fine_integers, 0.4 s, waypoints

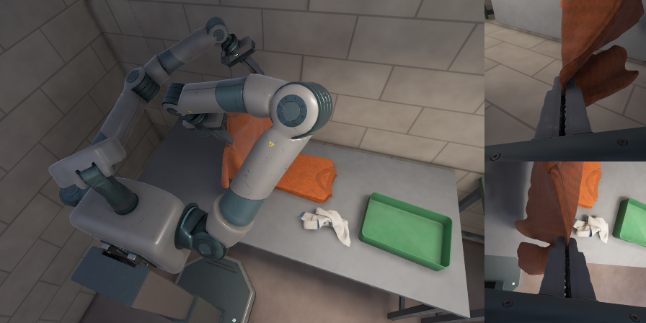R 390 -166 667, 30 -30 -91, 0 -95 31, 3. L 763 -162 665, 27 -50 -82, -17 82 -55, 3. Base. Camera -109 -467 1342, 51 27 -81, 34 -94 -10
39012,-16627,66689,27925,711,4330,258,76334,-16232,66455,-3543,27845,-8119,286,0,0,0

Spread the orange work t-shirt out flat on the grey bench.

38767,-12722,63464,27937,732,4148,0,76063,-12652,61957,-3238,28123,-7793,0,-15,3,1
